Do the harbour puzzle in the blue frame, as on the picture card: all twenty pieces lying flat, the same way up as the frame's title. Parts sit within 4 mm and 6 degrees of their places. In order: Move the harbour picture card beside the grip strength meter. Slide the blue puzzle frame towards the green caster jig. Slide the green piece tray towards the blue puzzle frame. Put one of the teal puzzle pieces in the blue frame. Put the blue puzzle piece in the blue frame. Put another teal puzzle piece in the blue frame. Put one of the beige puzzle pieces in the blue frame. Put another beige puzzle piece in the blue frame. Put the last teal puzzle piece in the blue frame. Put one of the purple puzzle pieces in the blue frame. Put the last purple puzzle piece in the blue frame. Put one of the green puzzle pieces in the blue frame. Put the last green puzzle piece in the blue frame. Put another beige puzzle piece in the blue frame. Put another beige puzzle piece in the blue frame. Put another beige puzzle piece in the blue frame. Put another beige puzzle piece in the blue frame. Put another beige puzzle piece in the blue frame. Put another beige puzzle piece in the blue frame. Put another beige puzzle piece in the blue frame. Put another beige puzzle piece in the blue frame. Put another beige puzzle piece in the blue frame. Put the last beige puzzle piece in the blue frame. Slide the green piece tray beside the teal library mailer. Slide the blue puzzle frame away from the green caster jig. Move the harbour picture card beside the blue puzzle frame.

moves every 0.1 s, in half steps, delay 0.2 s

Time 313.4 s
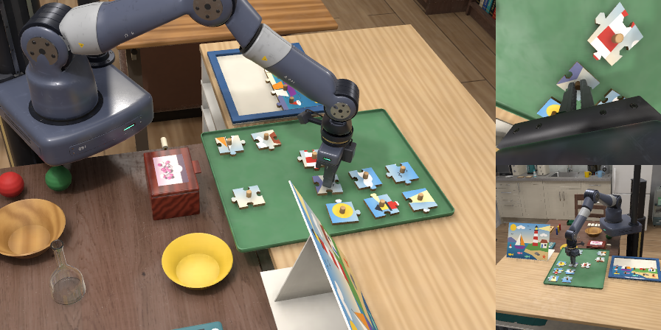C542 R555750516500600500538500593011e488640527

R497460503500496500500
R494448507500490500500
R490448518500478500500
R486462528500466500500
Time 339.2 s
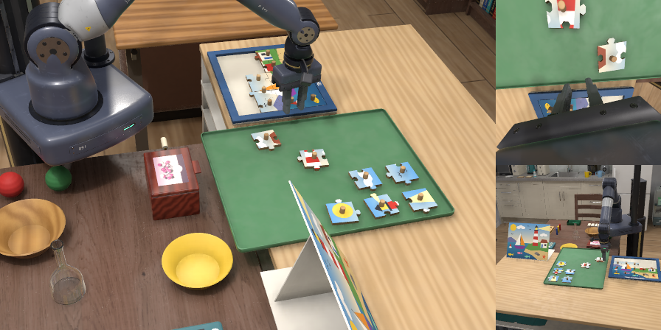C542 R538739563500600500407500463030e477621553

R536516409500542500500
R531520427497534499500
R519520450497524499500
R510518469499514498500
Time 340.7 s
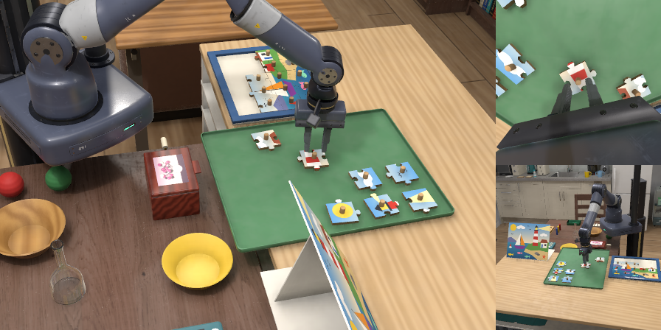C542 R548745539500600500400500501030e484630540

R499508498
R499520498
R497522499
R498516501
R498512501
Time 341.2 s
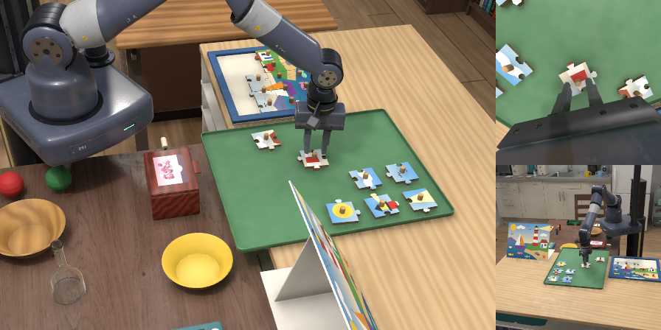C542 R548747539500600500400500501030e485632540

R498506501
hold
R497500499
hold
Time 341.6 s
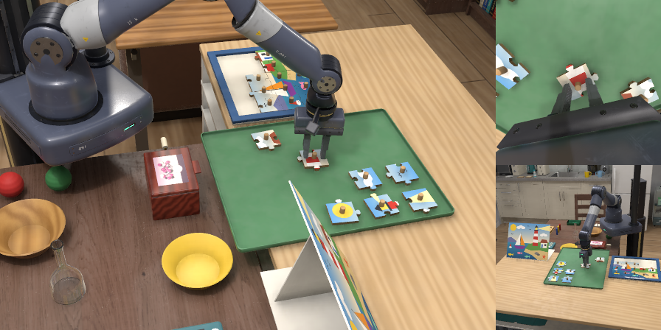C542 R548750539500600500400500501030e486634540

hold
R498496501500500500470
hold
hold
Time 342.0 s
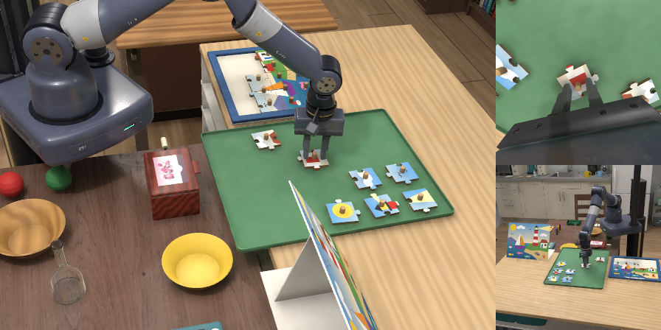C542 R548751539500600500400500501030e486634540

hold
hold
hold
R499496498
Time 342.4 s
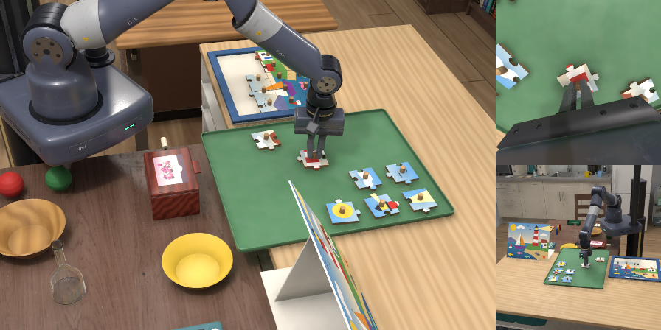C542 R548750539500600500400500501011e486634540

R497484499
R496468502
R492454512500494500500
R487448525500486500500
R479456547500476500500
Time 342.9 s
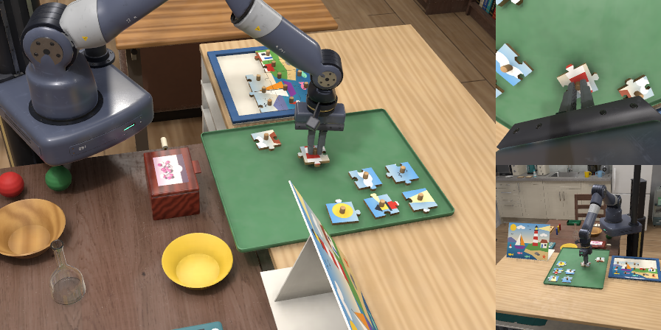C542 R548746540500600500400500500011e485631540

R471470568500466500500
R463482589500456500500
R457488603500448500500
R454492611500444500500
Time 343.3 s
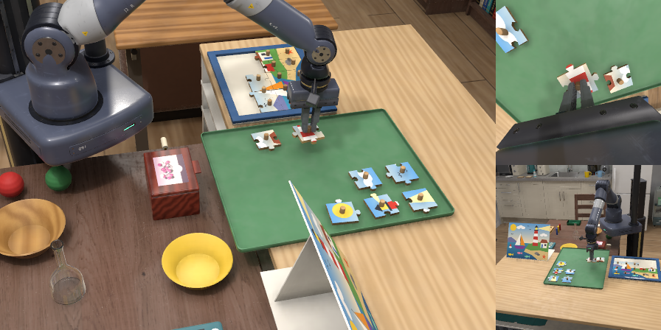C542 R544738552500600500402500479011e480624546

R454494611500446500500
R453496609501446502500
R455496608503444501500
R455498608502444499500
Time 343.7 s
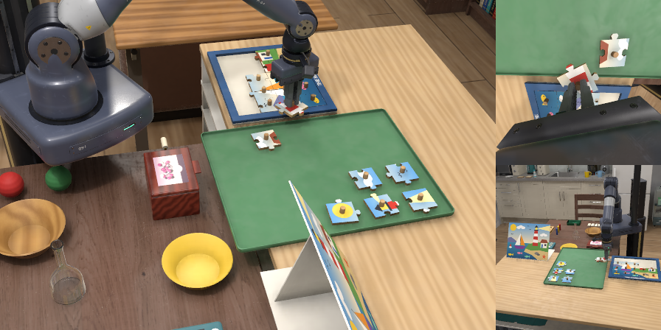C542 R533736579500600499422499437011e474619562

R455500608502446499500
R455502610500446500500
R456504607500446500500
R455506608502444499500
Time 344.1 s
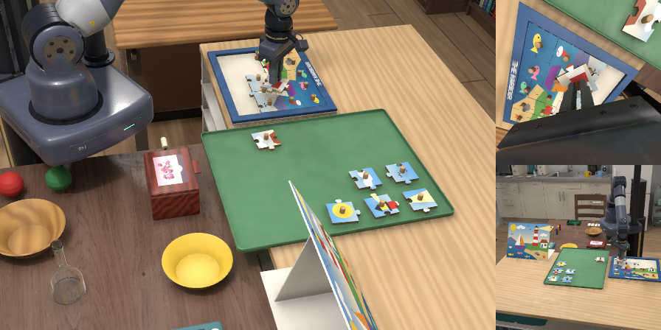C542 R524736601500600500451500413011e470619572

R456510606503446501500
R461516592501454502500
R469518573500464500500
R479518547502476499500
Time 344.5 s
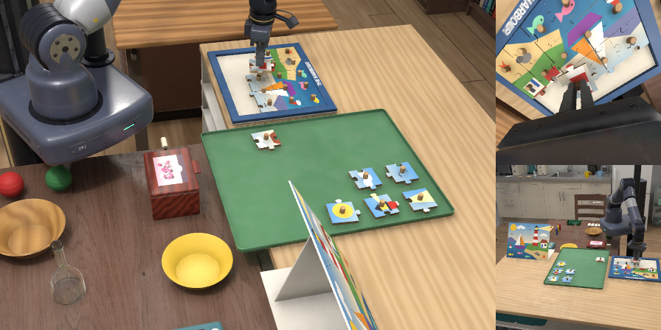C542 R514739627500600499494499400011e464624588

R489516525502486499500
R494510511
R495504504500498500500
R498500501500498500500
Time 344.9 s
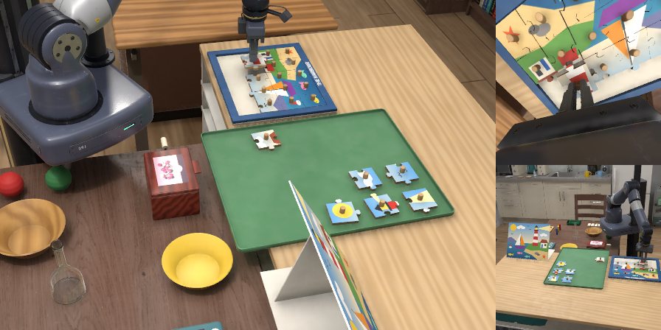C542 R512743634500600500507500400011e463627592

hold
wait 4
R501500497
hold
hold
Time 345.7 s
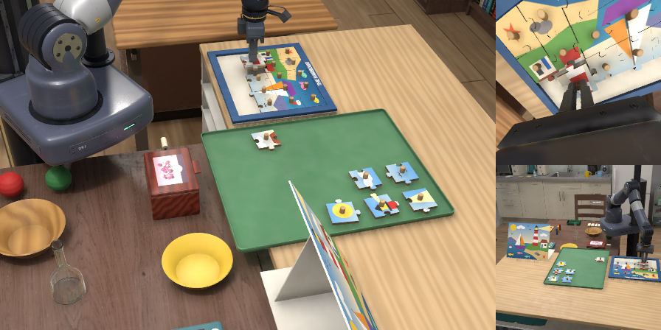C542 R512743634500600500508500400011e463628593

hold
R499508498
R499520498500502500500
R499520498
R499512498
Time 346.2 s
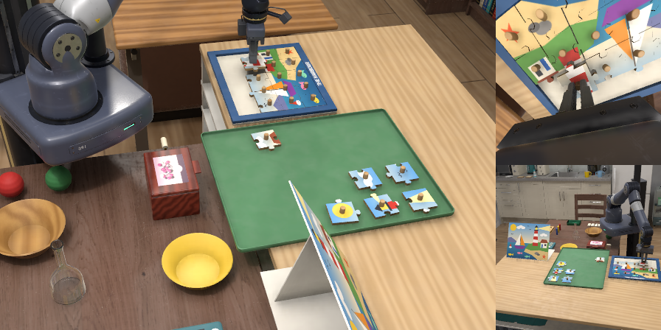C542 R512746634500600499507500400011e464629594

R499508498
R499508498
R499510498
R499510498
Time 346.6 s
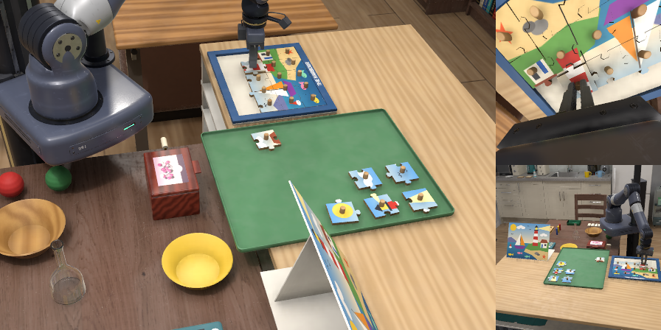C542 R512748634500600500507500400011e465631594

hold
hold
R499502498502500499519
hold
R499502498500500500500
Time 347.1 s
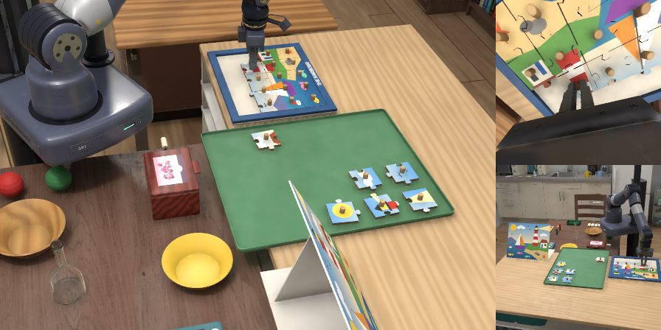C542 R512749634500600500507500400011e465632594

hold
hold
hold
hold
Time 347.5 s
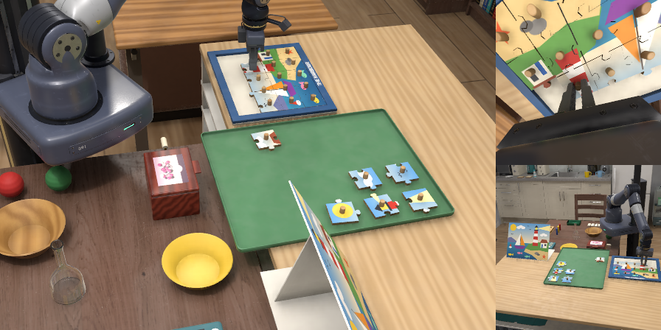C542 R512750634500600500507500400018e465632594

hold
R497490499
R497474499
R500462491
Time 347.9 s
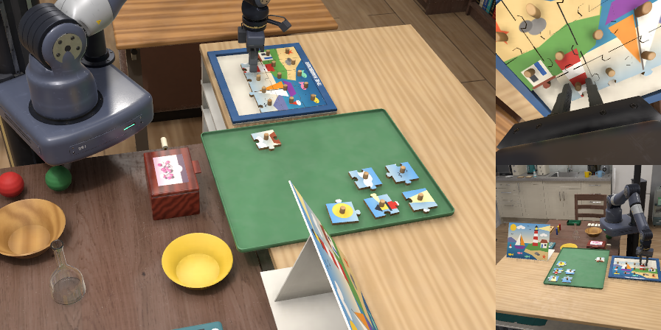C542 R512750634500600500507500400030e465632594

R502458479500502500500
R503462459500506500500
R505472434500510500500
R510482410500514500500
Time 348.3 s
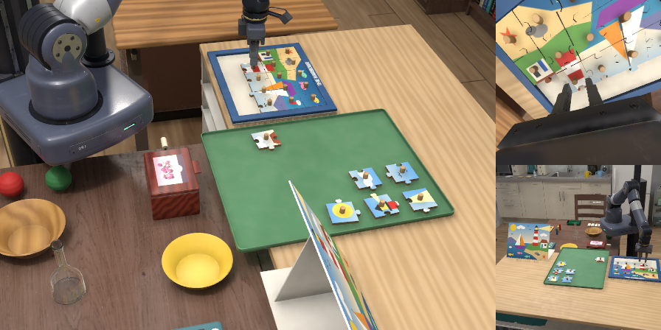C542 R512741630500600500505500400030e463625590

R512490389500518500500
R513494378500518500500
R513496373500518500500
R512498376500518500500
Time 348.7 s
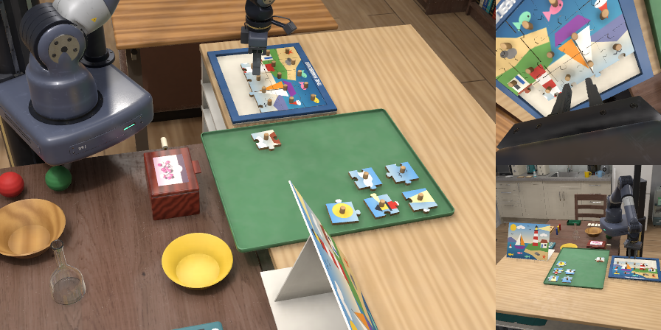C542 R515738607500600500493500400030e465617578

R512500376498520501500
R513504373498520501500
R513510373499518498500
R510514386499516498500
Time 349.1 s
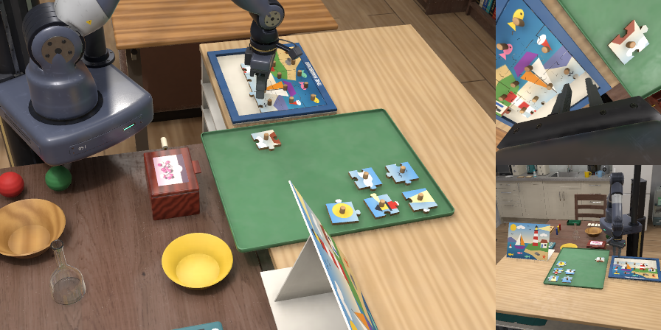C542 R517738583500600500480500402030e467613567

R508516406498514501500
R507520429498512501500
R504520454
R500516476499504498500
